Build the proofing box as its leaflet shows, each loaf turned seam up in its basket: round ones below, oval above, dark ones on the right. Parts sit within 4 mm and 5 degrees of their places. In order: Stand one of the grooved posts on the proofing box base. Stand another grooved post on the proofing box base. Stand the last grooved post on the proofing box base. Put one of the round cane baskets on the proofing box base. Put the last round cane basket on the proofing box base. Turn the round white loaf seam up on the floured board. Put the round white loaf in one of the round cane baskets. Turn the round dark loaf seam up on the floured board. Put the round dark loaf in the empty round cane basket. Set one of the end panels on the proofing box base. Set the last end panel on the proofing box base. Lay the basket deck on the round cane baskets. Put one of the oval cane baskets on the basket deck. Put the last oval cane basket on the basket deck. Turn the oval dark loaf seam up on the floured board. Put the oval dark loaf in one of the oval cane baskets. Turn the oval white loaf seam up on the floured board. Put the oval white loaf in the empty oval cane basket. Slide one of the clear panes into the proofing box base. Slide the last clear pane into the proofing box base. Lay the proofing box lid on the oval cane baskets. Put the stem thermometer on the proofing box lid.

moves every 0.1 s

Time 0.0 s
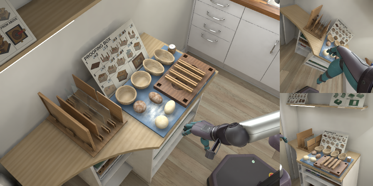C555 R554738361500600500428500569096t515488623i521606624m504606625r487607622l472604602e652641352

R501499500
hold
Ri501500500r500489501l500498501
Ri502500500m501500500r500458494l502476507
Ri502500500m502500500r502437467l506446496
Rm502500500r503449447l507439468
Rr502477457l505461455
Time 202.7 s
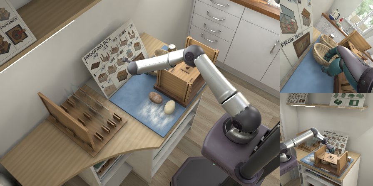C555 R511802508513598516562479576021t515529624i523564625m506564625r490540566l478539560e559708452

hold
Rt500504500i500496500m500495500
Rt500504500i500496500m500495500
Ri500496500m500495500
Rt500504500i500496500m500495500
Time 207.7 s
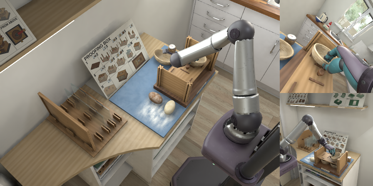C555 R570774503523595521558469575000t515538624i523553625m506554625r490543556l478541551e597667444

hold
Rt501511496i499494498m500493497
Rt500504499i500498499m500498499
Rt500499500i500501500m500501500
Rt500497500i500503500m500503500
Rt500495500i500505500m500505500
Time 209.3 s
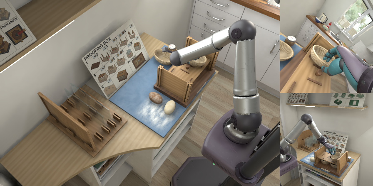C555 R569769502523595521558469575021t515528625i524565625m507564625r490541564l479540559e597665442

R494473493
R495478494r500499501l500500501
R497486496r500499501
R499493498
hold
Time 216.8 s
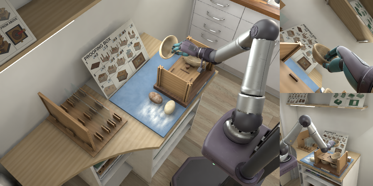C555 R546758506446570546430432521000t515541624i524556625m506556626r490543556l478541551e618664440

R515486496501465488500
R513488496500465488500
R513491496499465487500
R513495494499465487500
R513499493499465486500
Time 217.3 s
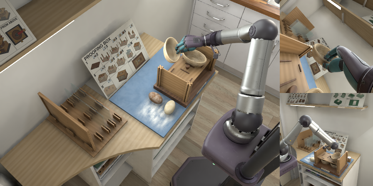C555 R552754503443581516418446478000t514541624i524556625m506556626r490543556l478541551e616665442

R513504491498465486500
R513509490498466485500
R513514488498466485500
R513518487498467485500
R512522487497468486500e480526521
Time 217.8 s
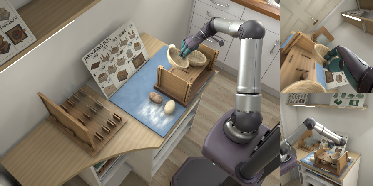C555 R558758498458590492426460445000t514541624i524556625m506556626r490543556l478541551e609673450

R510524487497471487500e480526519
R507524490498478490500e483523516
R505522492499485493500e487518512
R503515495
R501507497500496498500
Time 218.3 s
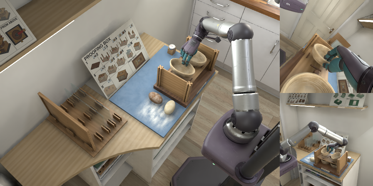C555 R563768494478595478443469424000t514541624i524556625m506556626r490543556l478541551e603681455

hold
Ri498491496
hold
hold
hold
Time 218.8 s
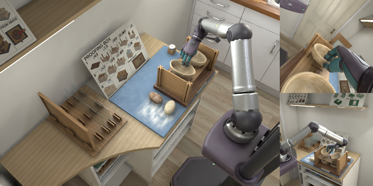C555 R563769493479595478444470423000t514540624i524556625m506556626r490543556l478541551e602681456

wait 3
R501504498501502500500
R502509498501504499500
R503513498501505499500
R503513498
R502510499
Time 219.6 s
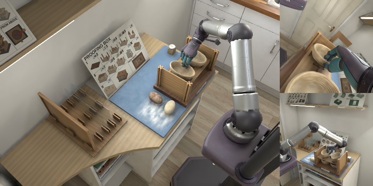C555 R563772493479596480441471425000t514540624i524556625m506556626r490543556l478541551e603682456

R501505498500501500500
hold
hold
R500499499
hold
Rt501509497i499495498m500495498
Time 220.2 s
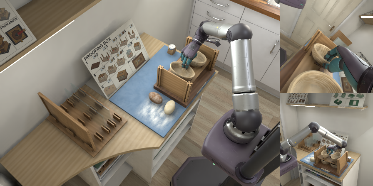C555 R563774493479596480440471426000t514540624i524555625m506556626r490543556l478541551e603682456

Rt499500500i500499500m500499500
Rt500498500i500502500m500502500
Rt500496500i500504500m500504500
Rt500490499i500510500m500509499r500499502l500499501
Rt501490499r500497503l500499504
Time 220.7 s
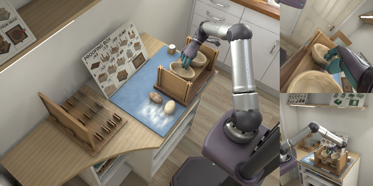C555 R563774493479596480440471426014t514534624i524563625m506562625r490542557l478541552e603682456

Rt501493500i500504501m500504500r500498506l500499503
Rr500499504l501499505
Rt501497501i500499500
Rt501496501r500500502l500500503
R502496500l500500502
R503489501r500500502
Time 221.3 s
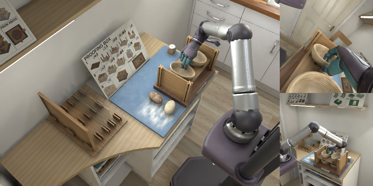C555 R563774493479596480440471426019t515531624i524564625m506565626r490540562l478540558e603682456

R505481503t500496501r500500502
R506473504t500499500r500500502l501500501
R507472504t500501500r500500502
R506475503t500502500
R504482502
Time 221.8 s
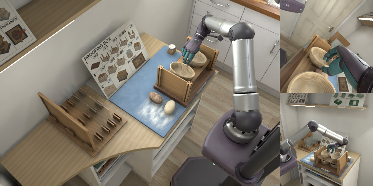C555 R566764495479596480440471426021t516528625i524565625m506565626r490540565l479540559e603679454

R502489501
hold
R501498499
hold
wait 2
R496495497503503501500t499495500i500505500m500505500
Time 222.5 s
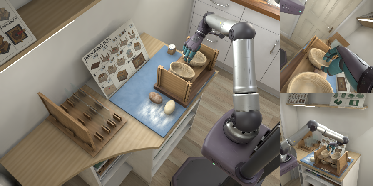C555 R566762496479596480440471426020t516529625i524565625m506565626r490540565l479540559e604678454

R490491494505507501500t499483500i500517500m500517500e504483487
R483484491508511502500t500472499i500528500m500524500
R478480488510515503500t500465498i500531500m500530501
R473477486512518503500t500474498i500522499m500527499
R471477483513521504500m500517499
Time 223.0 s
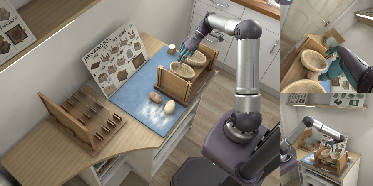C555 R559756493474596494430476433092t515492624i524600626m506599627r490540565l479540559e605667444

R470479480514522504500i500506498
R471483478515523504500i500504499
R472488476516523503500
R473492475516523503500
R473496473516523502500
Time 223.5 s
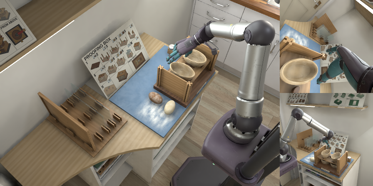C555 R547750486471593523412484455096t515488623i524606624m506606626r490540565l479540559e604651423

R474499472516523502500
R473502471516523501500
R473504471515523501500
R476505474512520500500
R480506478510516500500
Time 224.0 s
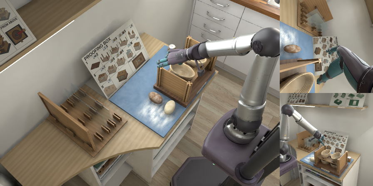C555 R535750476480584550402488482096t515488623i524606624m506606626r490540565l479540559e604645406

R482505482508513500500
R483506483507512500500
R483507484506512499500
R483509484506512499500
R483511485506512499500
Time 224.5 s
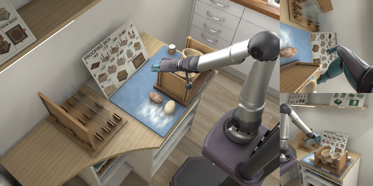C555 R528753469491579561401490498096t515488623i524606624m506606626r490540565l479540559e598644401

R484512485506512499500
R484517485507514498500
R484523485507516497500e447510487
R484530483508518495500e437516485
R483537483508520494500
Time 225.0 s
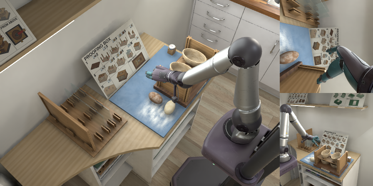C555 R521760463506573568402492517096t515488623i524606624m506606626r490540565l479540559e581647397

R483543482509522493500
R485547483509522493500
R487550483508522492500
R489550485507521492500
R490550486506519493500
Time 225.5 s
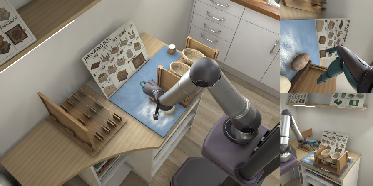C555 R515779456534563570411498545096t515488623i524606624m506606626r490540565l479540559e551663389

R493545489505517494500
R496540492504514495500
R499530496503509497500
R502522500501505498500
hold
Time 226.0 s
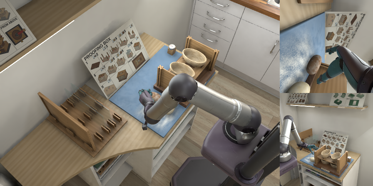C555 R514793453549556566420500560096t515488623i524606624m506606626r490540565l479540559e536679386

R503505502500501500500
hold
hold
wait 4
R503500501
hold
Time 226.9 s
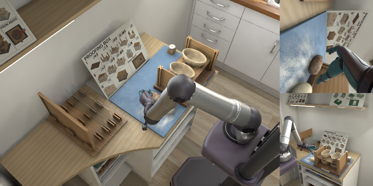C555 R514796454550556566421500561096t515488623i524606624m506606626r490540565l479540559e535680387

hold
hold
R502500501
R504506504
R508513508
R510519511
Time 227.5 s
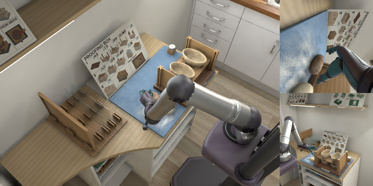C555 R515797455551556566421500561096t515488623i524606624m506606626r490540565l479540559e534682387

R511521512
R510520511
R509518509
R507512506
hold
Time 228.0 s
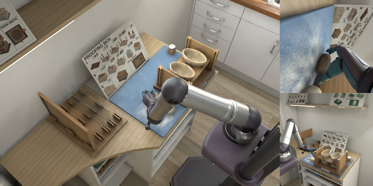C555 R519805459551556566421500561096t515488623i524606624m506606626r490540565l479540559e531689390

hold
hold
hold
Rt500511501i500488501m500488500
hold
Rt500514501i500487501m500489500
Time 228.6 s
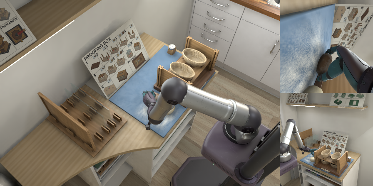C555 R519806460550556566421500561090t515494624i524599626m506600626r490540565l479540559e530689390

Rt500502501i499500500m500501500
Rt500507502i499499501m500499500l500500499
Rt501512502i499496501m500496500r500500497l500500497
Rt501515502i500493501m500494500
Rt501513501m500494500
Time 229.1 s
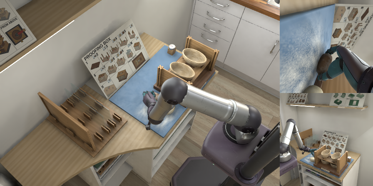C555 R519806459551556566421500561084t515497625i524597626m506597625r491540564l479540557e530689390

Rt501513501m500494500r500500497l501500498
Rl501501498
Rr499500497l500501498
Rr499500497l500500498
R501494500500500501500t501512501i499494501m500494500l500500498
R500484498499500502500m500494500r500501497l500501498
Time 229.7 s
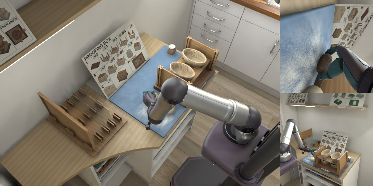C555 R519805460550556566421500561079t516500625i524594626m506595625r490540558l479540553e531689390

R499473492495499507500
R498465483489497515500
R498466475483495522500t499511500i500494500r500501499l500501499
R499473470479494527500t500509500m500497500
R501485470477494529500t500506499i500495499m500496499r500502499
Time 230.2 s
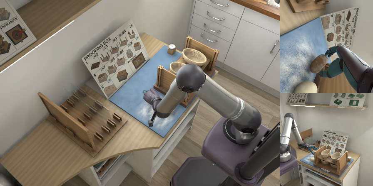C555 R517794451530578555418491557061t516512625i524588626m506589625r490542556l478542551e543671391

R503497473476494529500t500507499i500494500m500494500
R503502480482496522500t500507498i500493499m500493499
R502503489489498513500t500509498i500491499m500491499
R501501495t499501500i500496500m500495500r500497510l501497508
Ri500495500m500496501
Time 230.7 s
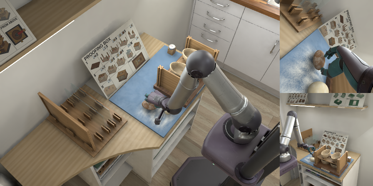C555 R516795444508592539419484556042t516522624i524578625m506579624r490542558l478541553e551665401

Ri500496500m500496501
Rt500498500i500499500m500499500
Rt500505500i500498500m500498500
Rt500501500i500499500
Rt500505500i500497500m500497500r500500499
